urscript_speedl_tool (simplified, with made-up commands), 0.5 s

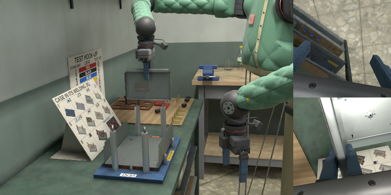R -7 265 1433, 0 100 1, -25 1 -97, 15. L 253 482 961, 0 100 0, 18 0 -98, 110. Base. Camera 583, -1 24 97, 100 4 0

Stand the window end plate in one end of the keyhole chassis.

right: speedl(in_tool([0.000, 0.003, 0.144, 0.00, 0.00, 0.00]), a=5)
right: rq_move(255)
left: speedl(in_tool([0.000, -0.003, -0.001, 0.00, 0.00, 0.00]), a=5)
left: rq_move(0)
set_base([0.000, 0.000, 0.000])
